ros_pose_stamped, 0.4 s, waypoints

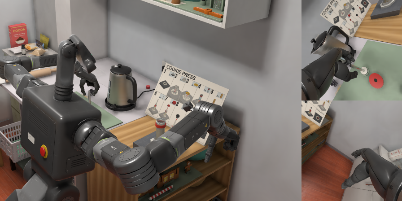R 369 -467 331, 0 0 -100, 100 0 0, 96, tips 15 -12 123, 23 106 124, 6 106 125, -10 40 66, -21 39 60. L 465 492 130, 0 0 -100, -87 50 0, 33, tips 15 -23 124, 24 -71 125, 6 -71 125, -10 -40 66, -21 -39 59. Base. Camera -555 -1137 1114, 59 66 -47, 76 -65 4
right_pose: {position: {x: 0.3691, y: -0.4666, z: 0.3308}, orientation: {x: -0.707, y: -0.707, z: 0.000, w: 0.001}}
right_gripper: {position: 0.0960}
right_thumb: {thumb_x: 0.0150, thumb_y: -0.0123, thumb_z: 0.1230}
right_index: {index_x: 0.0233, index_y: 0.1055, index_z: 0.1243}
right_middle: {middle_x: 0.0061, middle_y: 0.1063, middle_z: 0.1253}
right_ring: {ring_x: -0.0097, ring_y: 0.0399, ring_z: 0.0663}
right_little: {little_x: -0.0215, little_y: 0.0390, little_z: 0.0599}
left_pose: {position: {x: 0.4652, y: 0.4919, z: 0.1298}, orientation: {x: 0.500, y: -0.866, z: 0.001, w: 0.002}}
left_gripper: {position: 0.0328}
left_thumb: {thumb_x: 0.0150, thumb_y: -0.0230, thumb_z: 0.1244}
left_index: {index_x: 0.0239, index_y: -0.0706, index_z: 0.1253}
left_middle: {middle_x: 0.0061, middle_y: -0.0709, middle_z: 0.1251}
left_ring: {ring_x: -0.0097, ring_y: -0.0404, ring_z: 0.0656}
left_little: {little_x: -0.0212, little_y: -0.0391, little_z: 0.0595}
base: {forward: 0.0000, left: 0.0000, turn_left: 0.000}

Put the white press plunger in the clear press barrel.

right_pose: {position: {x: 0.3689, y: -0.4667, z: 0.3308}, orientation: {x: -0.707, y: -0.707, z: 0.000, w: 0.002}}
right_thumb: {thumb_x: 0.0149, thumb_y: -0.0120, thumb_z: 0.1231}
right_index: {index_x: 0.0226, index_y: 0.1056, index_z: 0.1243}
right_middle: {middle_x: 0.0054, middle_y: 0.1063, middle_z: 0.1253}
right_ring: {ring_x: -0.0098, ring_y: 0.0399, ring_z: 0.0661}
right_little: {little_x: -0.0213, little_y: 0.0390, little_z: 0.0599}
left_pose: {position: {x: 0.4649, y: 0.4920, z: 0.1289}, orientation: {x: 0.500, y: -0.866, z: 0.001, w: 0.002}}
left_gripper: {position: 0.0257}
left_thumb: {thumb_x: 0.0150, thumb_y: -0.0277, thumb_z: 0.1240}
left_index: {index_x: 0.0234, index_y: -0.0650, index_z: 0.1253}
left_middle: {middle_x: 0.0061, middle_y: -0.0654, middle_z: 0.1252}
left_ring: {ring_x: -0.0097, ring_y: -0.0404, ring_z: 0.0666}
left_little: {little_x: -0.0213, little_y: -0.0391, little_z: 0.0597}
base: {forward: -0.0001, left: 0.0001, turn_left: 0.000}
